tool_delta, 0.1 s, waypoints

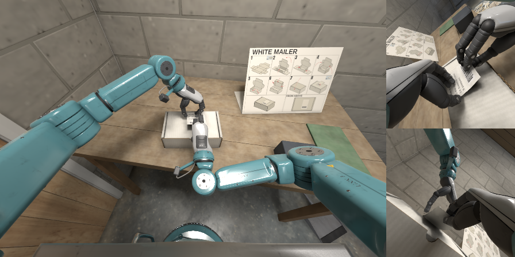R 17 402 342, 0 47 88, 0 -88 47, 0, tips 16 41 123, 20 52 125, 5 53 124. L -7 415 407, -8 100 -2, -98 -9 -18, 31, tips 15 -24 124, 21 -70 126, 4 -70 125. Base. Head 0 52. Camera 519, 0 78 62, 100 0 0

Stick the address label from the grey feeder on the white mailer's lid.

R499500500t502508497i500493498m500497499 L503498519500500500499t500500500i500501499 B500500500 E501500
